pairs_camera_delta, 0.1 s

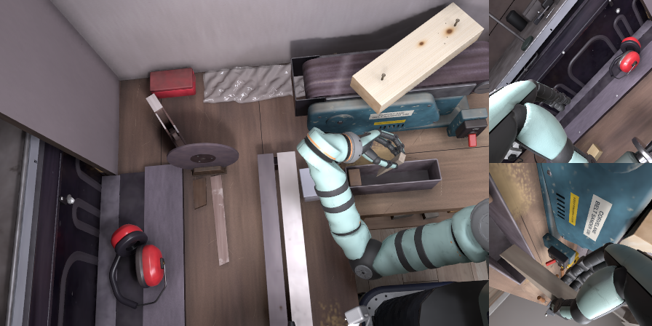R 335 -10 1019, 84 52 16, 41 -80 44, 18, tips 13 24 104, 18 54 106, 3 55 105. L 65 302 687, 10 33 94, 99 -9 -8, 81, tips 13 10 103, 18 -89 104, 3 -89 105. Camera 1159, -10 -33 -94

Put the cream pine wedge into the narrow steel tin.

R: position x=+4 y=+7 z=+14 rotation rx=+0.9 ry=-1.0 rz=-0.3 grip=-15 thumb thumb_x=+0 thumb_y=+7 thumb_z=-2 index index_x=+0 index_y=-5 index_z=-1 middle middle_x=+0 middle_y=-3 middle_z=-1 | L: position x=+0 y=+0 z=+0 rotation rx=+0.0 ry=-0.1 rz=+0.0
